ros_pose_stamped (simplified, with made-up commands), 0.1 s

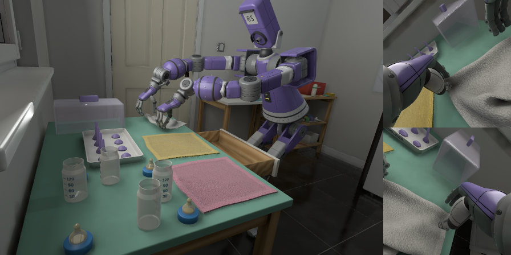R 708 -202 824, -14 0 -99, 99 1 -14, 54, tips 15 12 124, 21 81 125, 4 81 125, -13 82 122. L 688 -12 806, 5 0 -100, -100 -1 -5, 1, tips 16 -42 122, 22 -59 125, 4 -58 125, -12 -53 122. Base. Camera 1076 985 1142, -46 -84 -30, -89 46 7
right_pose: {position: {x: 0.7082, y: -0.2021, z: 0.8244}, orientation: {x: -0.701, y: -0.710, z: 0.050, w: 0.048}}
right_gripper: {position: 0.0538}
right_thumb: {thumb_x: 0.0149, thumb_y: 0.0124, thumb_z: 0.1245}
right_index: {index_x: 0.0214, index_y: 0.0811, index_z: 0.1251}
right_middle: {middle_x: 0.0041, middle_y: 0.0814, middle_z: 0.1252}
right_ring: {ring_x: -0.0126, ring_y: 0.0818, ring_z: 0.1217}
left_pose: {position: {x: 0.6884, y: -0.0118, z: 0.8057}, orientation: {x: -0.712, y: 0.702, z: -0.019, w: 0.019}}
left_gripper: {position: 0.0008}
left_thumb: {thumb_x: 0.0162, thumb_y: -0.0425, thumb_z: 0.1219}
left_index: {index_x: 0.0218, index_y: -0.0589, index_z: 0.1254}
left_middle: {middle_x: 0.0040, middle_y: -0.0577, middle_z: 0.1245}
left_ring: {ring_x: -0.0125, ring_y: -0.0526, ring_z: 0.1217}
base: {forward: 0.0000, left: 0.0000, turn_left: 0.000}

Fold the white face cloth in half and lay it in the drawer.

right_pose: {position: {x: 0.7078, y: -0.1949, z: 0.8229}, orientation: {x: -0.701, y: -0.711, z: 0.039, w: 0.047}}
right_gripper: {position: 0.0491}
right_thumb: {thumb_x: 0.0149, thumb_y: 0.0169, thumb_z: 0.1245}
right_index: {index_x: 0.0214, index_y: 0.0786, index_z: 0.1251}
right_middle: {middle_x: 0.0041, middle_y: 0.0793, middle_z: 0.1252}
right_ring: {ring_x: -0.0126, ring_y: 0.0778, ring_z: 0.1217}
left_pose: {position: {x: 0.6881, y: -0.0112, z: 0.8056}, orientation: {x: -0.710, y: 0.703, z: -0.037, w: -0.004}}
left_gripper: {position: 0.0000}
left_thumb: {thumb_x: 0.0186, thumb_y: -0.0649, thumb_z: 0.1106}
left_index: {index_x: 0.0201, index_y: -0.0409, index_z: 0.1181}
left_middle: {middle_x: 0.0044, middle_y: -0.0503, middle_z: 0.1212}
left_ring: {ring_x: -0.0125, ring_y: -0.0525, ring_z: 0.1217}
base: {forward: -0.0001, left: 0.0000, turn_left: 0.000}
